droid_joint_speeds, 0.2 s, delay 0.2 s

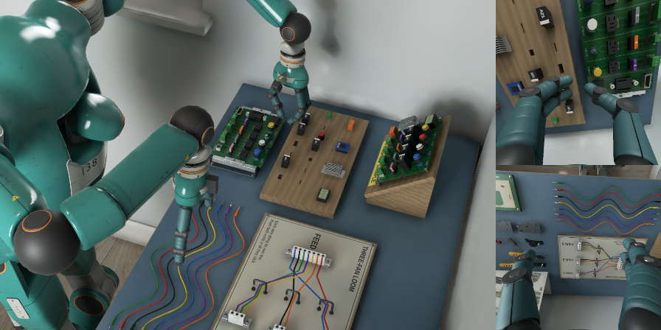R joints 93 66 -65 113 103 -95 -22, 401 -179 262, 0 0 -100, 0 100 0, 126, tips 0 -75 146, 12 74 147, -12 74 147. L joints 91 80 -107 88 110 -58 -1, 469 407 82, 2 -9 -100, -94 33 -5, 17, tips 0 18 145, 12 -16 147, -12 -16 147. Torso joints 487. Base. Camera 691 -1154 1357, -14 72 -68, 97 24 5

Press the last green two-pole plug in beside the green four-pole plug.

[-0.01, 0.00, 0.00, 0.00, 0.00, 0.00, -0.01, 0.00, 0.000, 0.000, 0.000, 0.000, 0.000, 0.000, 0.000, 0.000, 0.000, -0.21, -0.35, 0.07, -1.21, 0.57, -0.34, -1.41, 0.85, 0.000, 0.000, 0.000, 0.000, 0.000, 0.000, 0.000, 0.000, 0.000, 0.001, 0.000, 0.000, 0.00]
